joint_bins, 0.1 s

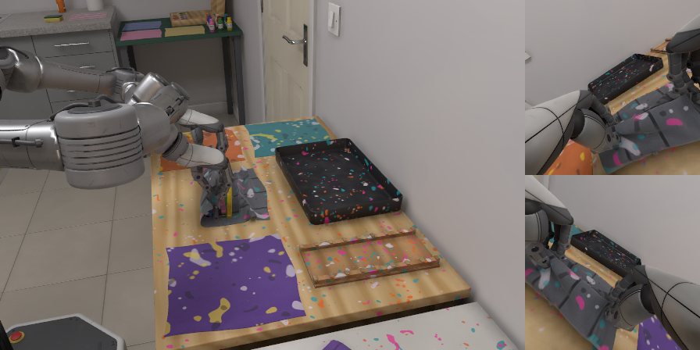R joints 85 53 -83 115 -132 70 -87, 594 -82 869, 8 9 -99, 100 0 8, 0, tips 18 45 133, 24 60 135, 7 58 134, -11 56 131. L joints 55 43 -63 125 27 -90 86, 612 73 871, 9 -9 -99, -100 0 -9, 0, tips 18 -45 134, 25 -60 136, 7 -57 135, -11 -53 131. Torso joints 632. Base. Camera 524 -1008 1427, 17 85 -49, 97 -22 -4

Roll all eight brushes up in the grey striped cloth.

128 128 128 127 128 127 127 0 128 128 128 128 128 128 128 128 128 128 128 128 129 128 128 127 130 128 127 1 128 128 128 128 128 128 128 128 128 128 128 128 128 128 128 128
